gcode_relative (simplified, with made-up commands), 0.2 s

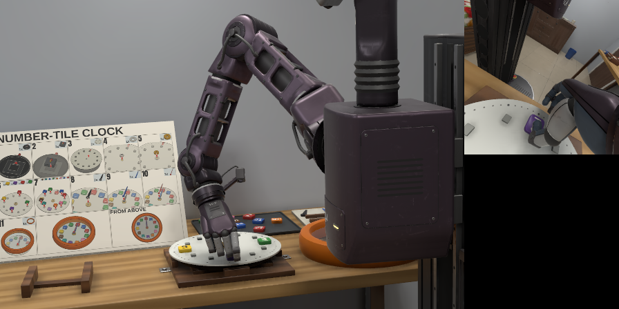R 236 -319 824, -22 -6 -97, -7 100 -5, 18, tips 13 18 91, 14 61 92, 5 36 62, -8 34 55, -18 33 50. Base. Camera 391 1105 1276, -11 -98 -17, -99 12 -4

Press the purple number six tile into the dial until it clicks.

G91 G1 X-5.3 Y-18.1 Z21.0 A0.0 B0.0 C4.0 S17.9
